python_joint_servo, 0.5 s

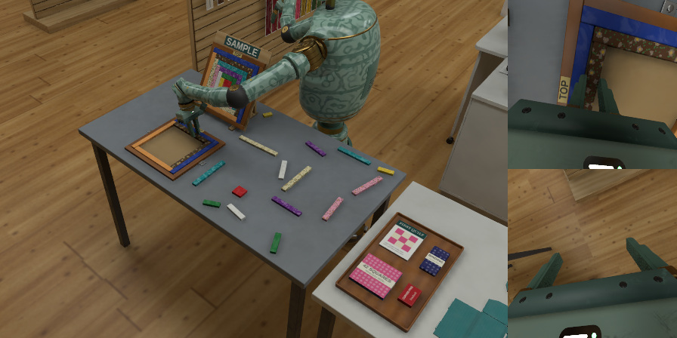R joints 60 -5 56 100 96 129 91, 492 -516 154, 33 -19 -93, -43 -90 3, 110. L joints 68 56 -73 71 114 -113 36, 470 456 34, -24 7 -97, 27 96 0, 20. Torso joints 333. Base. Camera -471 1832 1313, 32 -67 -67, -90 -43 0
right.servo_j([1.051, -0.091, 0.974, 1.741, 1.672, 2.255, 1.594])
right.gripper.move(0.110)
left.servo_j([1.183, 0.973, -1.271, 1.243, 1.987, -1.970, 0.629])
left.gripper.move(0.020)
torso.move(0.333)
base.move(0.000, 0.000, 0.000)

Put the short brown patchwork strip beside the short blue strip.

left.servo_j([1.185, 0.961, -1.276, 1.238, 1.986, -1.978, 0.640])
left.gripper.move(0.035)
